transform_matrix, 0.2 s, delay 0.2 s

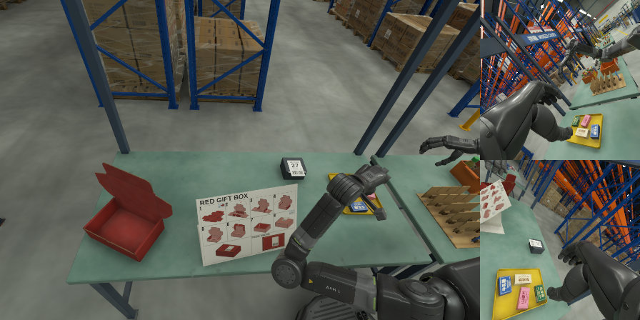R 464 -222 402, 25 24 -94, 66 66 35, 65, tips 15 7 124, 21 86 125, 4 87 125, -13 87 121, -27 87 109. L 346 150 423, 19 -54 -82, -28 77 -57, 65, tips 15 -7 124, 21 -87 126, 4 -86 125, -13 -87 122, -27 -89 109. Base. Camera -20 753 1014, 67 -22 -71, -22 -97 9
right matrix: -0.707 0.663 0.246 0.464 0.707 0.664 0.245 -0.222 -0.001 0.347 -0.938 0.402; gripper: 0.065; thumb: 0.015 0.007 0.124; index: 0.021 0.086 0.125; middle: 0.004 0.087 0.125; ring: -0.013 0.087 0.121; little: -0.027 0.087 0.109
left matrix: -0.939 -0.284 0.192 0.346 -0.343 0.769 -0.540 0.150 0.006 -0.573 -0.820 0.423; gripper: 0.065; thumb: 0.015 -0.007 0.124; index: 0.021 -0.087 0.126; middle: 0.004 -0.086 0.125; ring: -0.013 -0.087 0.122; little: -0.027 -0.089 0.109
base: 0.000 0.000 0.000

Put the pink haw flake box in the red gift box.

right matrix: -0.510 0.827 0.237 0.484 0.859 0.505 0.088 -0.214 -0.047 0.249 -0.968 0.345; ring: -0.013 0.088 0.121
left matrix: -0.939 -0.284 0.192 0.346 -0.343 0.769 -0.539 0.150 0.005 -0.572 -0.820 0.423; index: 0.021 -0.087 0.125; middle: 0.004 -0.087 0.125
